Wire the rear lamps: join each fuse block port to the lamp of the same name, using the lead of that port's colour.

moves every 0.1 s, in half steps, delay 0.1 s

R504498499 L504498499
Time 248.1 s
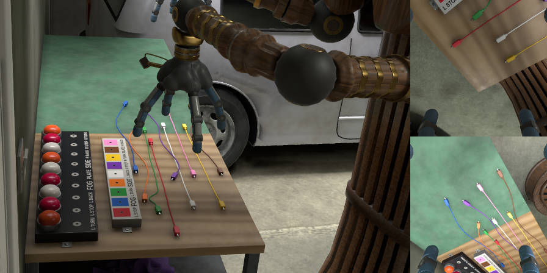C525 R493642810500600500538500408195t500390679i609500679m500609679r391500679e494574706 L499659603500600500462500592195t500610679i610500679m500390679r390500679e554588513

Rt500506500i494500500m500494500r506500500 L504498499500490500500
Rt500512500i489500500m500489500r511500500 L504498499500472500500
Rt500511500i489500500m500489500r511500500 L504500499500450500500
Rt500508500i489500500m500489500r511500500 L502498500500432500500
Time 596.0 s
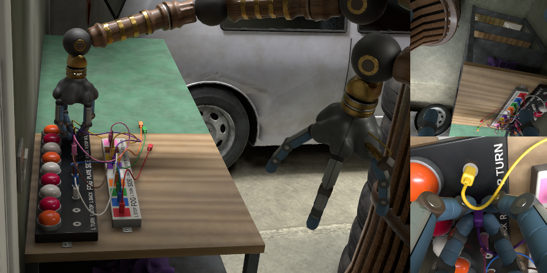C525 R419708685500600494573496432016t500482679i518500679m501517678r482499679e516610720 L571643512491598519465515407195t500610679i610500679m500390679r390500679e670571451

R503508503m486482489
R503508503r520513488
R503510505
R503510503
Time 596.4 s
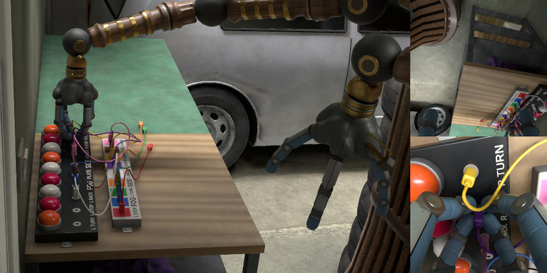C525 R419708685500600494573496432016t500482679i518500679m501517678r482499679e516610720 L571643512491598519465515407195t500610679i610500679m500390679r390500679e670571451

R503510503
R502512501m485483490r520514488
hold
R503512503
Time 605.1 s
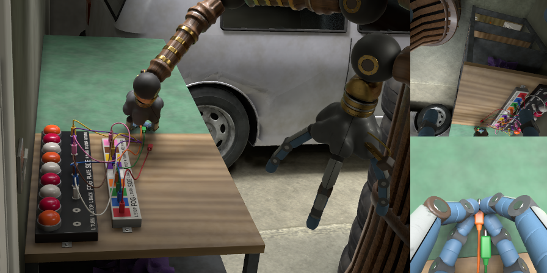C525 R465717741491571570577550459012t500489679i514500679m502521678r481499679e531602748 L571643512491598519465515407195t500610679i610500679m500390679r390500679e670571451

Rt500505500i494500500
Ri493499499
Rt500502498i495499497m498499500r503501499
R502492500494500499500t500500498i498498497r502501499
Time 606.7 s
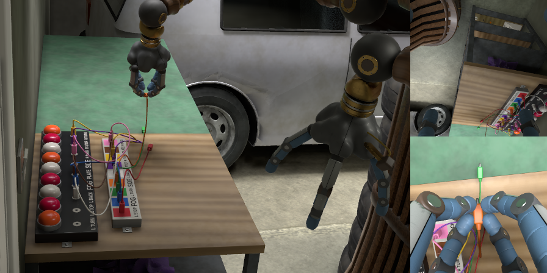C525 R470675711497596527577520439017t500482679i517500679m501519680r480499680e544579762 L571642512491598519465515407195t500610679i610500679m500390679r390500679e670571451

R498452404472502496500m496494497r506504497e482500484
R487456404472502496500r506505497e474512477
R479462404472502496500e469522473
R465468408472502496500m495494497e463522466
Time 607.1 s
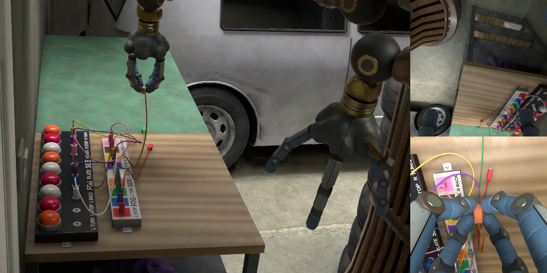C525 R468665690499600508576506435017t500482679i518500679m501519679r481499679e539581758 L571642512491598519465515407195t500610679i610500679m500390679r390500679e670571451

R456476412473502498500r507505497e462526462
R442484419473502498500r507506497e457532457
R431492426473502498500m495493496e460542454
R421506437473502500500r508506497e459548448
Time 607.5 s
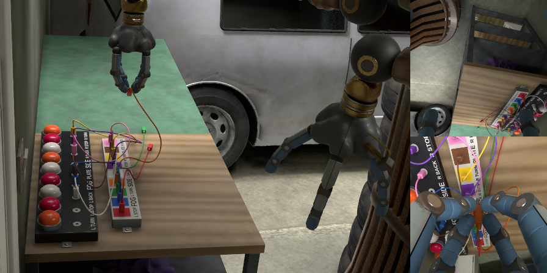C525 R457661670502599488575491435017t500482679i518500679m501519679r481499679e530587749 L571643512491598519465515407195t500610679i610500679m500390679r390500679e670571451

R418522448473502500500m494493496e463554447
R415538461473502500500m494492496r508506496e464560443
R417554471473502500500e472566445
R428570482474504502500r509506495e480576449
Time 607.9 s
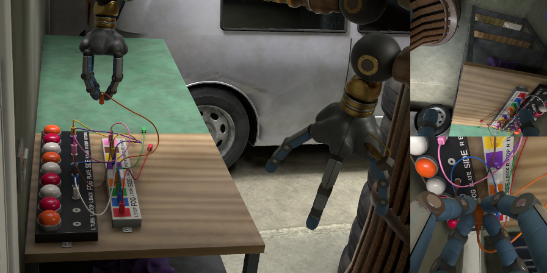C525 R438667659503595469574477437017t500482679i517500679m501519679r481499680e523599737 L571643512491598519465515407195t500610679i610500679m500390679r390500679e670571451

R442580491474504502500m493492496r509507495e487576456
R463578499474504502500e496570468
R481568505474504502500m493491496
R493550506480502503500
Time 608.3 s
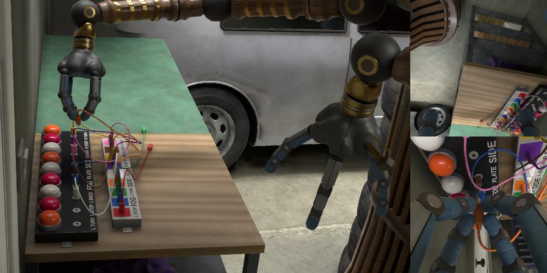C525 R427681656503588453573465441017t500482679i517500679m501519679r481499679e521611730 L571643512491598519465515407195t500610679i610500679m500390679r390500679e670571451

R501532504488502501500m492491496r509507495
R502514501494502501500
Rm492491495r510508494
Rm492490495
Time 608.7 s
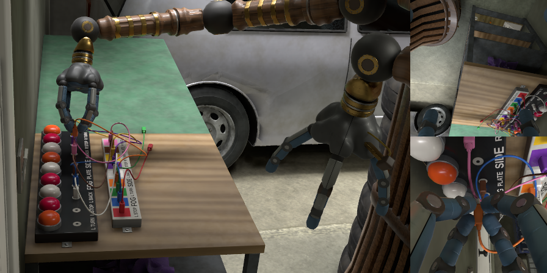C525 R426689656502582443572460444017t500482679i518500679m501519679r481499679e523619729 L571643512491598519465515407195t500610679i610500679m500390679r390500679e670571451

hold
hold
Rr511508494
hold
R504496501m491490494r511509494
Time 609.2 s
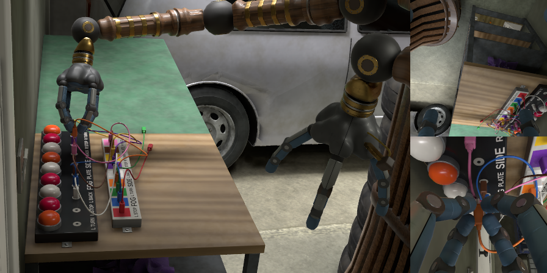C525 R426689656501582443572460444017t500482679i518500679m501519679r481499679e523619730 L571643512491598519465515407195t500610679i610500679m500390679r390500679e670571451

hold
Rm491489494r512509494
hold
hold
R502510500498498500500m490489494
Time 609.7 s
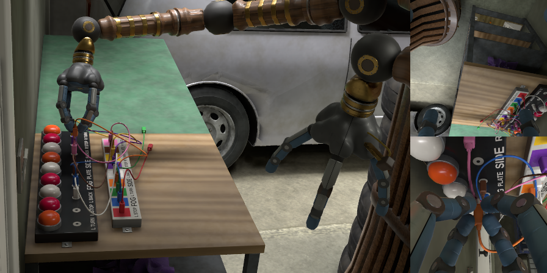C525 R426688656501582443572460444017t500482679i518500679m501519679r481499679e523619730 L571643512491598519465515407195t500610679i610500679m500390679r390500679e670571451

R501524498r513509493
R503540497r513510493
R502550501m490488494e497522478
R503554503e497520478
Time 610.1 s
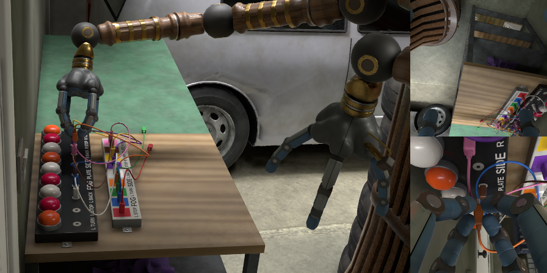C525 R426695655502582443573459445017t500482679i518500679m501519679r481499679e523624727 L571643512491598519465515407195t500610679i610500679m500390679r390500679e670571451

R503548503r514510493e497518478
R502534501
R502524501m490487493
R503518497t500499501r514510492
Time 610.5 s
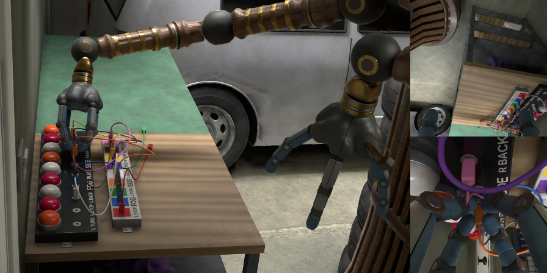C525 R426704655502582442573459445016t500483678i518500679m501519680r481500680e523627724 L571643512491598519465515407195t500610679i610500679m500390679r390500679e670571451

R503514495
R503508495m489486493
R501504496m489486492
R503504495r515510491
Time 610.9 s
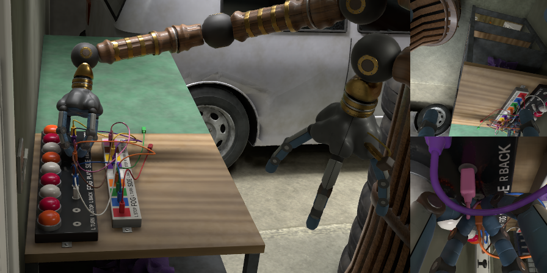C525 R426707654502582443573459445017t500482679i518500679m501519680r481500680e523628723 L571643512491598519465515407195t500610679i610500679m500390679r390500679e670571451

R503504495m489486492
R503504497m489486492
R502504500
R501504504504500499500m489485492
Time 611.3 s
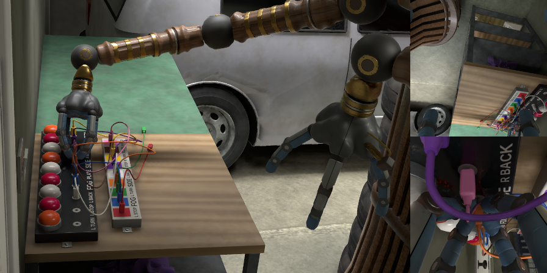C525 R426709653502582443573460445017t500482679i518500679m501519679r481499679e523629722 L571643512491598519465515407195t500610679i610500679m500390679r390500679e670571451

R501504506508500500500r515511491
R502502508515500501500
R501500512521500501500m489485491r516511491
R500500508527500502500
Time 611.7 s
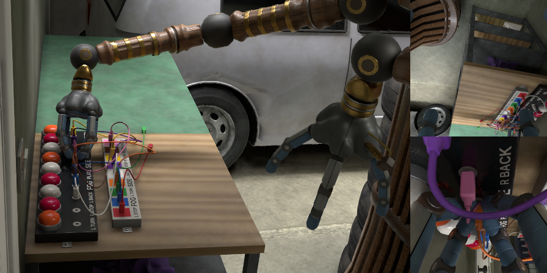C525 R426709654502586449573464442017t500482679i518500679m500519680r481500679e522626722 L571643512491598519465515407195t500610679i610500679m500390679r390500679e670571451

R500498502531500501500e477460483
R501494498531500501500t500501499m489484491r517510490
R503492497531500501500
R503494495531500501500
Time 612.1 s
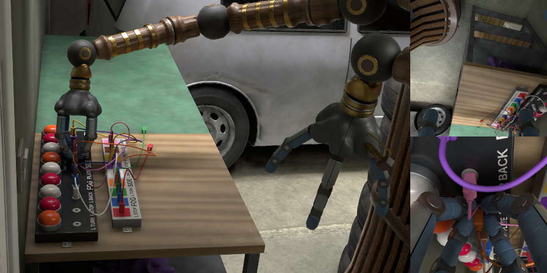C525 R426709655501595469573478435017t500482679i518500679m500519679r481500679e517618719 L571643512491598519465515407195t500610679i610500679m500390679r390500679e670571451

R501494498531500501500r518511490
R501496498529500501500m489483490
R502496500523500503500e481476463
R502496501513500501500
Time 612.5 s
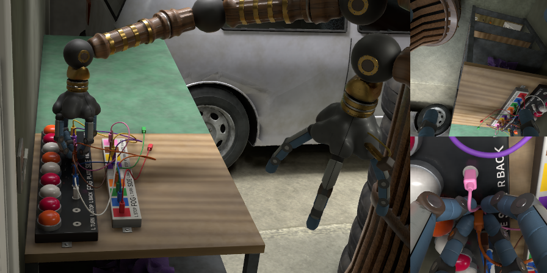C525 R426708655500600490573493432017t500482678i518500679m500519679r481500679e513611712 L571643511491598519465515407195t500610679i610500679m500390679r390500679e670571451

Rr518511490
R503500503502500500500t500500501m488483490r519511490
hold
Rr519511489
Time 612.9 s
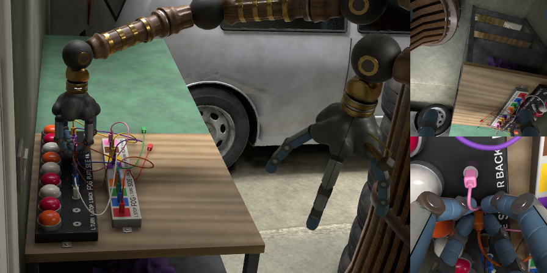C525 R426708655500600494573496432017t500482679i518500679m500519679r481500679e512611711 L571643512491598519465515407195t500610679i610500679m500390679r390500679e670571451

Rm488482489
R502502501t500500499
R500502500
R500502498m488481489
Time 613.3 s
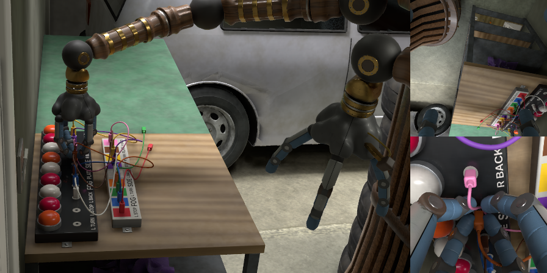C525 R426708655500600494573496432017t500482679i518500679m501519679r482500679e512611711 L571643511491598519465515407195t500610679i610500679m500390679r390500679e670571451

R501502498r519511489
R504504499
R506504501
R505504503m487481489
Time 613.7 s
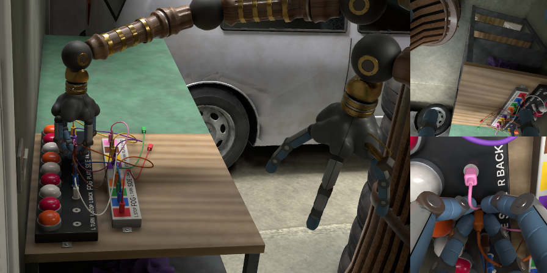C525 R426708654500600494573496432017t500482679i518500679m501518679r482499679e512611711 L571643512491598519465515407195t500610679i610500679m500390679r390500679e670571451

R503506503r519512488
R501506504
R501506504r519513488
R501506506
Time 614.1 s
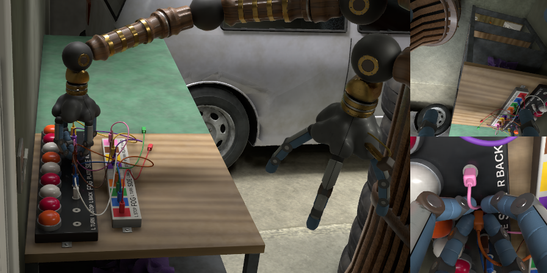C525 R426709654500600494573496432017t500482679i518500679m501518679r482499679e512611710 L571643512491598519465515407195t500610679i610500679m500390679r390500679e670571451

R503508505
hold
R501508504m486481489
R501510504
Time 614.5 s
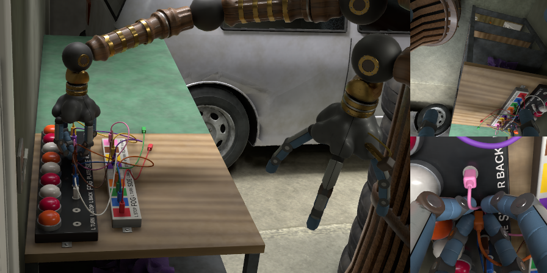C525 R426709655500600494573496432017t500482679i518500679m501518679r482499679e512612710 L571643511491598519465515407195t500610679i610500679m500390679r390500679e670571451

Rr519514489
R503510503
Rm486480489
R502510501
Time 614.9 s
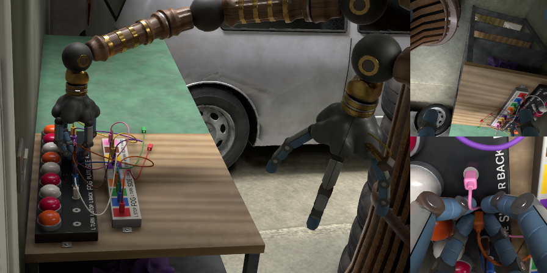C525 R425709655500600494573496432017t500482679i518500679m501518679r482499679e513612710 L571643511491598519465515407195t500610679i610500679m500390679r390500679e670571451

Rm486480488
R503508503
Rm485480488
Rr519515488
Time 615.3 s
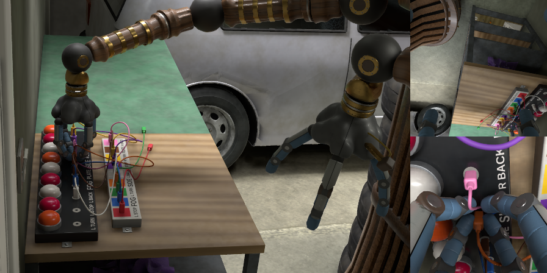C525 R425710655500600494573496432016t500482679i518500679m501518679r482499679e512612710 L571643511491598519465515407195t500610679i610500679m500390679r390500679e670571451

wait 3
R502510501r520515488
hold
R503512503
R503512503m484480488r520516488
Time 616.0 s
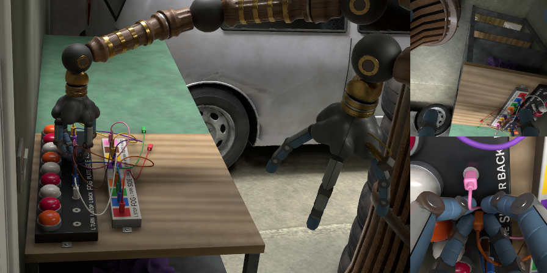C525 R425710655500600494573496432016t500482679i518500679m501518679r482499679e512612710 L571643511491598519465515407195t500610679i610500679m500390679r390500679e670571451

hold
hold
R503508505t500496500i504500500m484484488r516516488
R502506510t500491500i510500500m484491489r509516489
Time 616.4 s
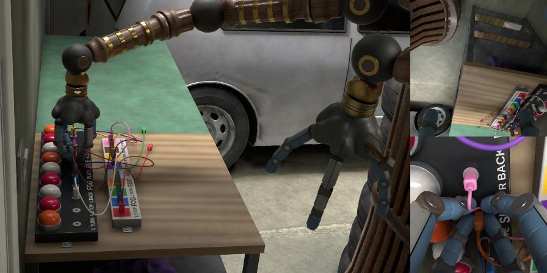C525 R425710655500600494573496432016t500482679i518500679m501518679r482499679e513612710 L571643511491598519465515407195t500610679i610500679m500390679r390500679e670571451

R502504510t500486500i515500500m484498490r502516490
R502502510t500488500i513500500m485501491r499515491
R504500507m488500493r500512493
R503496505m489499495r500511495
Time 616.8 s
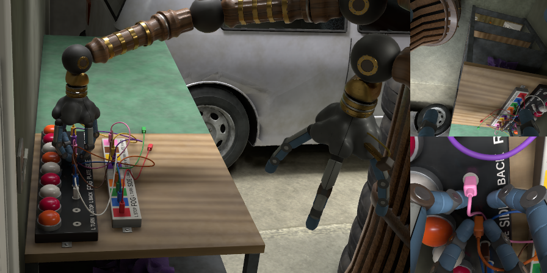C525 R425711657501600495573496432039t500468679i531500678m493527675r474507674e513613711 L570643512491598519465515407195t500610679i610500679m500390679r390500679e670571451

R503492503m490498497r501507498
R503490503t500502500i497500499m504503502r497496502
R502486501t500507497i490500496m508497501r503492501
R501486504t500512495i483500493m509490498r510491498
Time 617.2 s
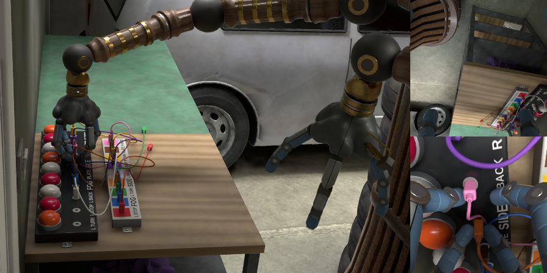C525 R426710657500600495573496432043t500467678i532500678m492531675r469507675e513612712 L571643512491598519465515407195t500610679i610500679m500390679r390500679e670571451

Rt500511495i484500493m506488496r513495496
Rt500493503i509500504m502507504r494498504
R502500501t500488505m501511506
hold
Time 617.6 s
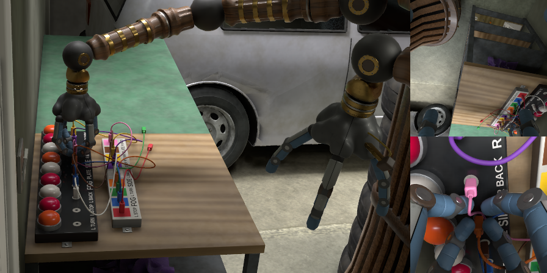C525 R425709657500600495573496432034t500473676i524500675m500526676r474500675e513612712 L571643512491598519465515407195t500610679i610500679m500390679r390500679e670571451

R502496501t500494502e496494491
R502486501504500501500t500499500
R502472501513500501500t500501500
R504446499519500502500
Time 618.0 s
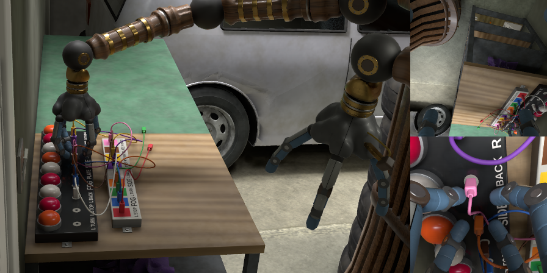C525 R425707658500600497573498432049t500465679i533500679m500533679r467500678e512609711 L571643512491598519465515407195t500610679i610500679m500390679r390500679e670571451

R508424500521502501500
R522410507523502501500e488434495
R541406515522500499500e494426508
R566422527524500498500
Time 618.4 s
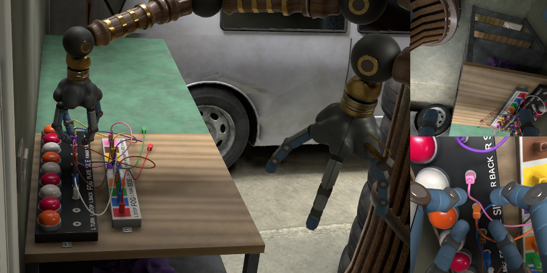C525 R429691658499599513572510432047t500466679i533500679m500533679r467500678e510594713 L571643511491598519465515407195t500610679i610500679m500390679r390500679e670571451

R586444535524502498500
R598468538522502499500e514460540
R602482541522502499500e515462536
R605496543524502496500
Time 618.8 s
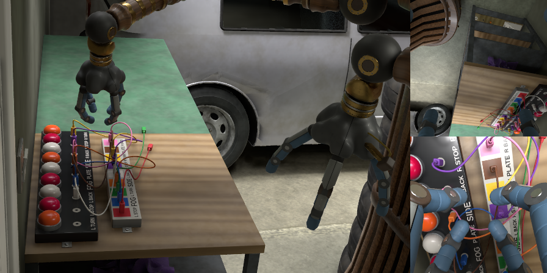C525 R444680665498596528572521433047t500466679i533500679m500533679r467500678e513586721 L571643512491598519465515407195t500610679i610500679m500390679r390500679e670571451

R604506541524502496500
R600524538524502496500e508498515
R593546535524502496500e501512496 Le493496498
R568572527524502498500e486534477
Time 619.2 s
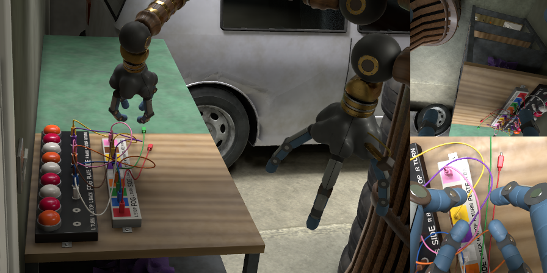C525 R469683675499589546571534438047t500466679i533500679m500533679r467500678e516583727 L571643512491598519465515407195t500610679i610500679m500390679r390500679e670571451

R541590515522502499500
R522590505522502497500
R508572500522500499500
R504548499518500500500
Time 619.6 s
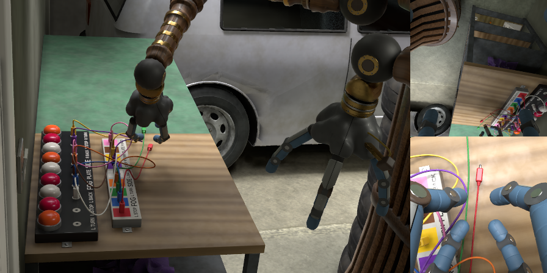C525 R476700678500579561570543444047t500466679i533500679m500533679r467500678e512594717 L571643512491598519465515407195t500610679i610500679m500390679r390500679e670571451

R504528501510500500500
R503512503504500501500
hold
hold
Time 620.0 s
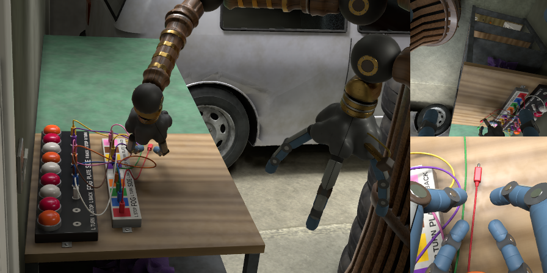C525 R477706678501574567571547447047t500466679i533500679m500533679r467500678e511598713 L571643511491598519465515407195t500610679i610500679m500390679r390500679e670571451

hold
hold
hold
hold
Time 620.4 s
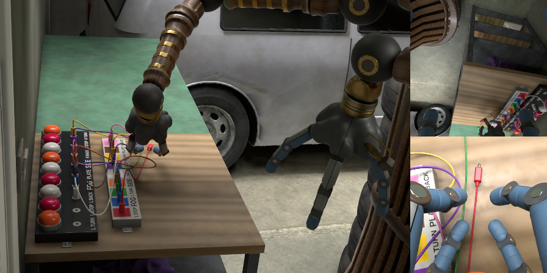C525 R476706678500575567570547447047t500466679i533500679m500533679r467500678e511598713 L571643511491598519465515407195t500610679i610500679m500390679r390500679e670571451

R500500502
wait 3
R501508539502504500500e506500515
R502516576504510499500e512502532
R502522592504512501500e516506539
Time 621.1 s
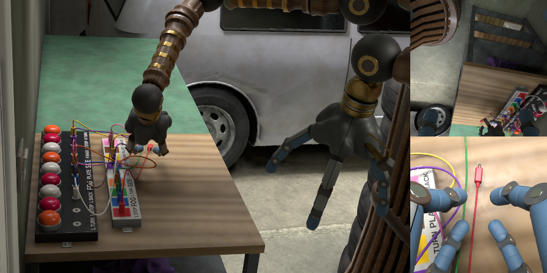C525 R476707683502574567569548446047t500466679i533500679m500533679r467500678e512598716 L571643511491598519465515407195t500610679i610500679m500390679r390500679e670571451

R500524586504512501500e514508534
R501522564e512514524
R501518537r499500501e507514513
R502514516
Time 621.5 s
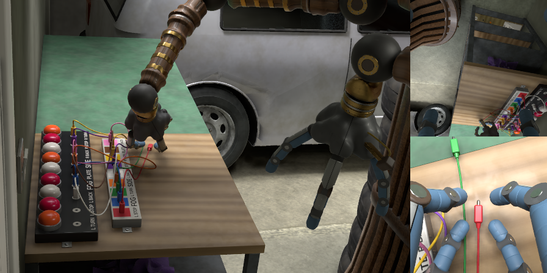C525 R477712699507572569566549442047t500466679i533500679m500533679r467500678e515600723 L571642512491598519465515407195t500610679i610500679m500390679r390500679e670571451

R503510505
R509506502
R515506503r499500500
R519504502
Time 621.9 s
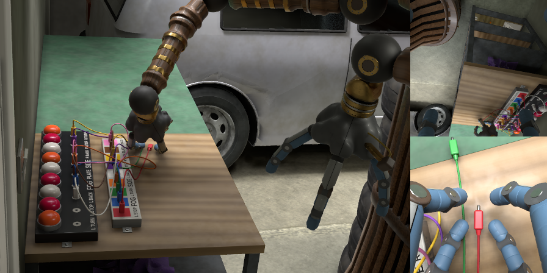C525 R477714700506572569565549443047t500466679i533500679m500533679r466500679e516601724 L571643511491598519465515407195t500610679i610500679m500390679r390500679e670571451

R518502500
R518500500r500500499
R516500500
hold
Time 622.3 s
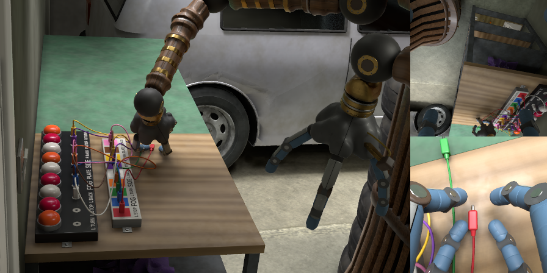C525 R481715699506572569566549443047t500466679i533500679m500533679r466500679e516601725 L571643512491598519465515407195t500610679i610500679m500390679r390500679e670571451

hold
hold
R500500498t500503500i498500500m500497500r501500501
R499502496502500500500t500506500i495500500m500495500r504500501
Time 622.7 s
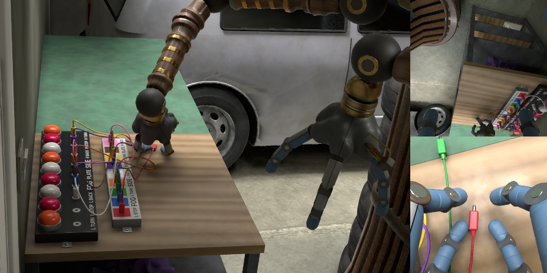C525 R482715699506572569566549443047t500466679i533500679m500533679r466500678e516601725 L571643512491598519465515407195t500610679i610500679m500390679r390500679e670571451

R499504496i495500500m500494500
R498504499t500506500i495500500m500494500r506500500
R498506499t500506500i495500500m500494500r506501500
R498506499t500506500i495500500m500494500r506501500
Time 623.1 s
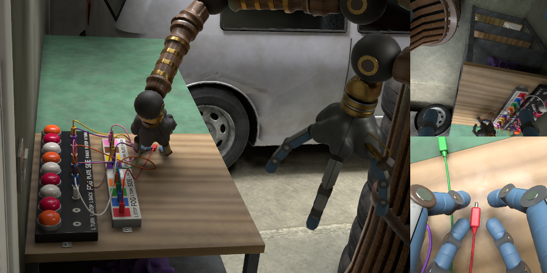C525 R481716698506571570566550443034t500474679i528500679m500527679r471499679e515602723 L571643512491598519465515407195t500610679i610500679m500390679r390500679e670571451

R498506500t500506500i494500500m500494500r506501500
R498506500t500506500i494500500m500494500r505501500
Rt500506500i494500500m500494500r505501500
R500504502t500506500i494500500m499499500r500501500
